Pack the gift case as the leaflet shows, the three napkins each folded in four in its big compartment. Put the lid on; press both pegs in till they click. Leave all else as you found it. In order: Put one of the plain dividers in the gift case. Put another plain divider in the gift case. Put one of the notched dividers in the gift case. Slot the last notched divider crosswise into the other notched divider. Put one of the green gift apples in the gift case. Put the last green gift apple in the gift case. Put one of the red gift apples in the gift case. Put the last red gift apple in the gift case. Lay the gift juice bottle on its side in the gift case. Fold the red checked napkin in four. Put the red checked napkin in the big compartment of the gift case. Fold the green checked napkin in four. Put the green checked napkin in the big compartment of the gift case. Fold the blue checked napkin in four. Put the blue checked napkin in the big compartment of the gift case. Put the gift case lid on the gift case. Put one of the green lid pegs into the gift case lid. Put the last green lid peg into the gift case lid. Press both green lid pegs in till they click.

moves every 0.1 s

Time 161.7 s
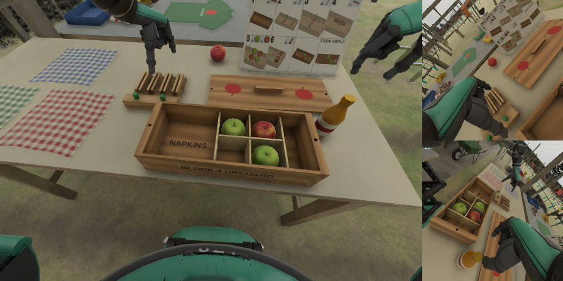C556 R591556329500600500402500521033t515514624i515579625m506544574r490540566l479539559e630527248 L471563358500600500461500408065t515507624i515399625m506456574r490460566l478461559e397528281 E503549

R507498501499490500500
R505499500499494500500
hold
Rm500500499
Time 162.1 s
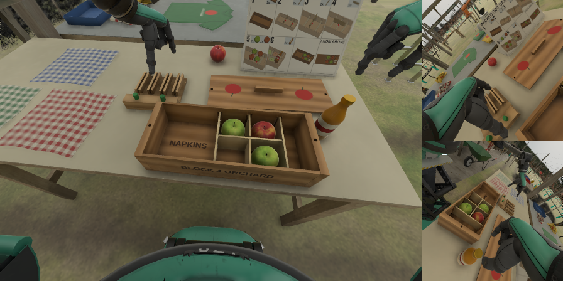C556 R593556329500600500401500511033t515514624i515580625m506544575r490540566l478539560e629526251 L471563358500600500461500408065t515507624i515399625m506456574r490460566l478461559e397528281 E503549

hold
hold
B501500497
B504499486
B507499471
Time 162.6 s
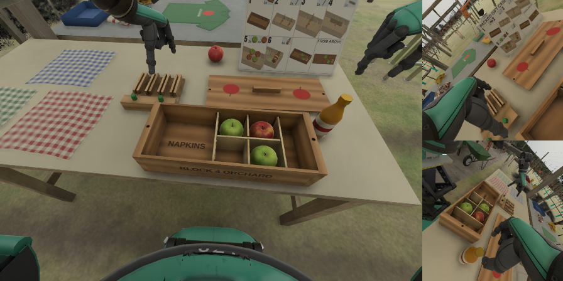C556 R594556328500600500401500513033t515514624i515580625m506544574r490540566l478539560e629526251 L472563359500600500460500408065t515507624i515399625m506456574r490460566l478461559e397528281 E503549

B511498455
B515497442
B518496432
B519496425
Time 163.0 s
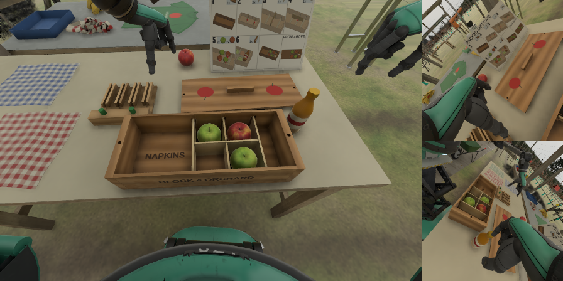C557 R592553325500600499401500515033t515514624i515580625m506544574r490540566l478539560e625523248 L471560358500600500458500409065t515507624i515399625m506456574r490460566l478461559e393525280 E503549

B519496422
B520495421
B519496425
B517496432
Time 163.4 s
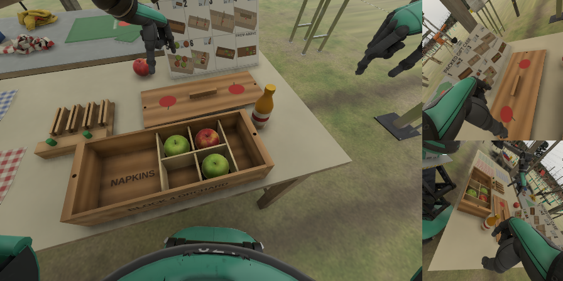C556 R589553327500600499401500515033t515514624i515580625m506544574r490540566l478539560e622524250 L468561361500600500458500409065t515507624i515399625m506456574r490460566l478461559e390525283 E503549

B514497443
B511498456
B507499471
hold
